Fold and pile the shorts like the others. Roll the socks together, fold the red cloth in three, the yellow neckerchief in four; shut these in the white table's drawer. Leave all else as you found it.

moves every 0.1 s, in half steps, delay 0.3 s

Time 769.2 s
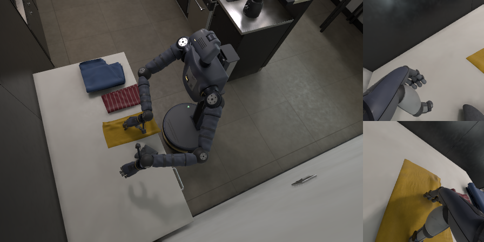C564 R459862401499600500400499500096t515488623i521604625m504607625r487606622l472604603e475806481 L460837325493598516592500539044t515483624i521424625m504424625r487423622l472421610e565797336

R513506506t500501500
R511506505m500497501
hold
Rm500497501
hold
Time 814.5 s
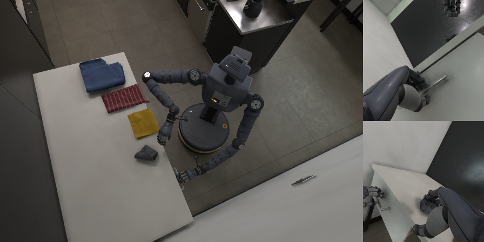C564 R517848374498587451450457425056t515511625i521582625m504582625r487583622l472585609e481817481 L540887320415538464535593514015t516465623i521436624m504433624r487432622l472431609e651863379

Lt499501501i500502500m500503500
Lt499508503m500503501
Lt501495499i500501500m500501500r500502500l500503500
Lt503475490i499513496m500507498r500500499l500501500
Lt503472488i499514495m500507497r500499500
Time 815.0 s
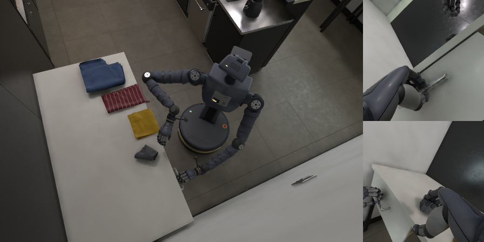C564 R517848374498587451450457425056t515511625i521582625m504582625r487583622l472585609e481817481 L540888320415538464535593514007t516461622i521441623m504437624r487437622l472435609e651863379

Lt499509502i500495502m500500501r500499500
Lt499515504
Lt499516504
Lt499509502
Lt500499500r500503500l500502500
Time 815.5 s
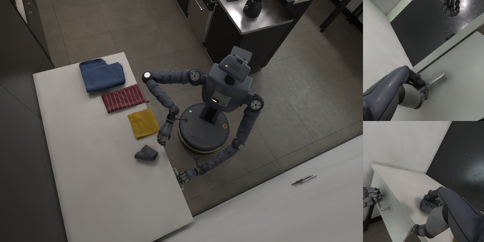C564 R517848373498587451450457425056t515511625i521582625m504582625r487583622l472585609e481817481 L540888320415538464535593515000t516458621i520445623m504443623r487438622l472436609e651864379

Lt501489497i500503499m500501499
Lt500493499i500502500m500502500r500502500
Lt501489497i500504499m500502499
Lt502483494i500508497m500504498
Lt500502500i500499500m500499500r500501500l500501500
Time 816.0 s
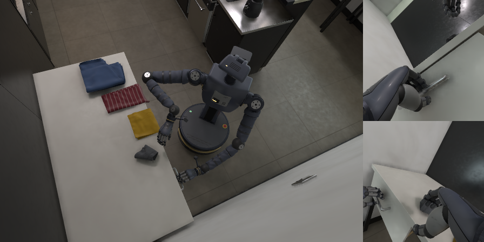C564 R517848374498587451450457425056t515511625i521582625m504582625r487583622l472585609e481817481 L540887320415537464535593514014t515469625i521439625m504439625r487440622l472438609e651863379

Lt500496499i500501500m500501500r500505500l500505500
Lt501490496i500504499m500502500
Lt502485495i500507498m500504499
Lt502483493i500507497m500503499
Lt503474487i499511495m500505498l501502499
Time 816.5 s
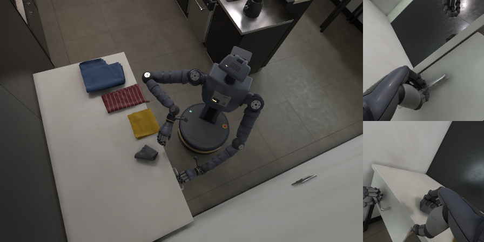C564 R517848374498587451450457425056t515511625i521582625m504582625r487583622l472585609e481817481 L540887320415538464535593514004t515462623i521444624m504442624r487443622l472441609e651863379

Lt504470483i499513494m500506497l501503499
Lt505469481i499514493
Lt505468481i499516493m500505498r500502500
hold
Lt505468481i499516492r500502500
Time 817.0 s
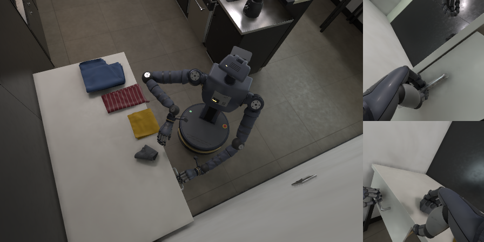C564 R517848374498587451450457425056t515511625i521582625m504582625r487583622l472585609e481817481 L540888320415538464535593514000t515457622i520448623m504448622r487445622l472442609e651863379

Lt505466480i497517492m501504499r500502500
hold
hold
Li499518491m500505498r500502500
hold
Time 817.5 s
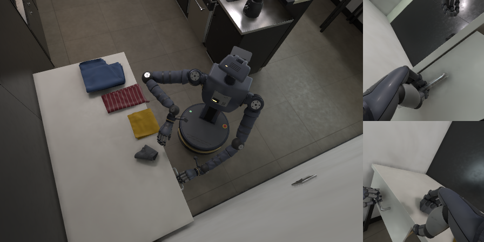C564 R517848373498587451450457425056t515511625i521582625m504582625r487583622l472585609e481817481 L540888320415538464535593514000t516457621i522449623m504450622r487448622l472442609e651863379

Lt506465479
Lr501506497
L507494502
L514494505
L523494510r501504498
L534496514m500505497
L543496517t506464478r501505497
L549498520
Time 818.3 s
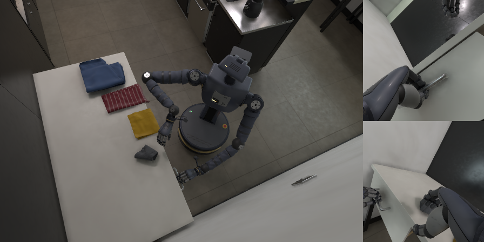C564 R516848373498587451450457425056t515511625i521582625m504582625r487583622l472585609e481817481 L540888320414538464535593514000t515457622i520449624m505451622r487450622l472442609e652864379

L552498521
L551496521
L551496521
L551496521
L551496521
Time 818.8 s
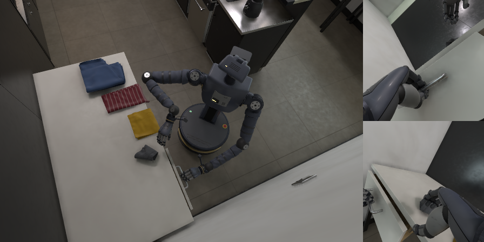C564 R516848373498587451450457425056t515511625i521582625m504582625r487583622l472585609e481817481 L549888324414537464535593514000t515457622i520449624m504451622r487450621l472442609e661867380

L553496520
L553496520
L552496518
L552496518
L553496520
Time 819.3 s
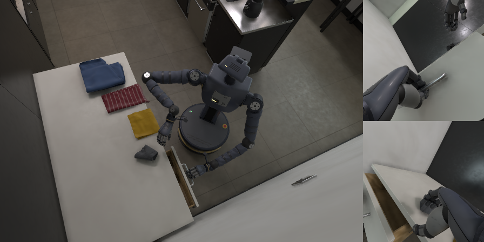C564 R516848373498587451450457425056t515511625i521582625m504582625r487583622l472585609e481817481 L559888328414538464535593514000t515457622i520449624m504451622r487450621l472442609e673869383

L553496520
L553496520
L552496518
L552496518
L552496518
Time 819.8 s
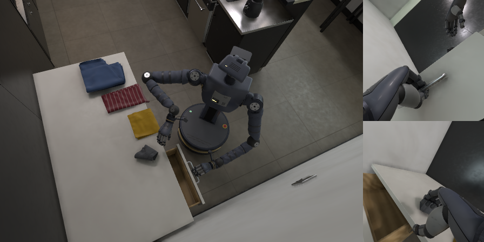C564 R516848373498587451450457425056t515511625i521582625m504582625r487583622l472585609e481817481 L569888333414538464535593514000t515457622i520449624m504451622r487450621l472442609e684869387

L555496518
L555496518
L555496518e548484513
L553496517
L553496517
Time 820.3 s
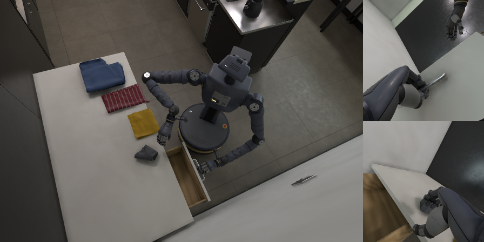C564 R516848373498587451450457425056t515511625i521582625m504582625r487583622l472585609e481817481 L580888338414538464535593514000t515457622i520449624m504451622r487450621l472442609e696868392

L553496517
L553496517
L548496516
L543496513
L535496509
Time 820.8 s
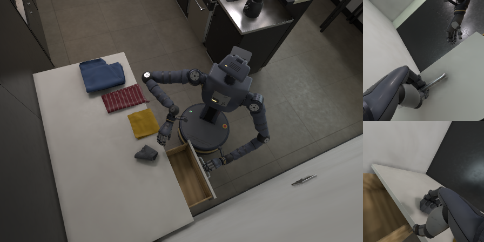C564 R516848374498587451450457425056t515511625i521582625m504582625r487583622l472585609e481817481 L590888341414537464535593514000t515457622i520449624m504451622r487450621l472442609e704865394

L528496506t506464479i499519490r501504498l500503499
L522496503
hold
hold
hold
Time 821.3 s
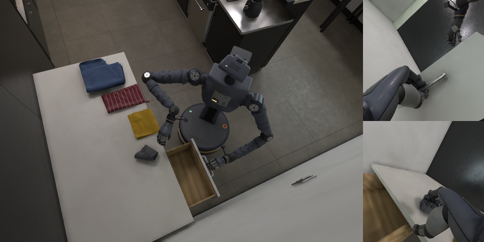C564 R516848373498587451450457425056t515511625i521582625m504582625r487583622l472585609e481817481 L595888344414537464535593514000t515457622i521449624m504451622r488450621l472442609e709863397

L520496503
L525496506
L528496506
L528496506
hold
hold
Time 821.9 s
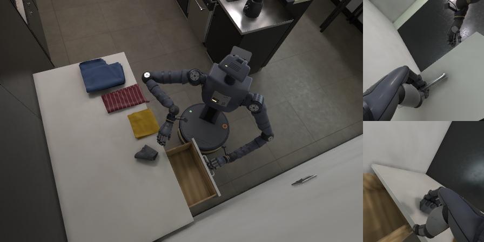C564 R516848374498587451450457425056t515511625i521582625m504582625r487583622l472585609e481817481 L597888345414537464535593514000t516457622i521449624m504451622r488449621l472441609e711862397

hold
L520496503
L526496505
L530496507
L530496507
L528496506
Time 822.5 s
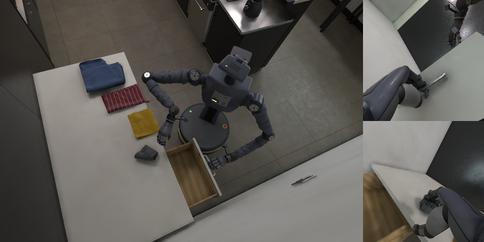C564 R516848373498587451450457425056t515511625i521582625m504582625r487583622l472585609e481817481 L599888346414537464535593514000t516457622i521449624m504451622r488449621l472441609e713861398

L528496506
hold
hold
hold
L524496504
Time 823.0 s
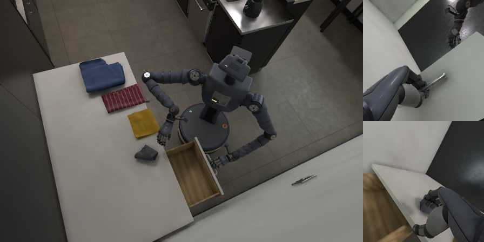C564 R516848374498587451450457425056t515511625i521582625m504582625r487583622l472585609e481817481 L603888347414537464535593514000t516457622i521449624m504451622r488449621l472441609e716859399

L532496508
L537496509
L535496509
L526496505
hold
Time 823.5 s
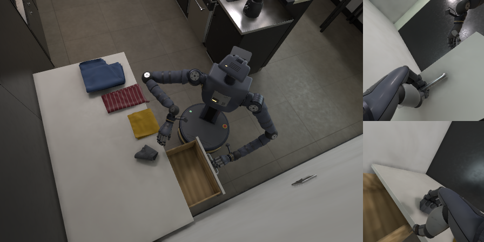C564 R516848374498587451450457425056t515511625i521582625m504582625r487583622l472585609e481817481 L605888348414537464535593514000t516457622i521449624m504451622r488449621l472441609e717859400

L516496501
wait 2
L520496503
L526496505
L530496507
L530496507
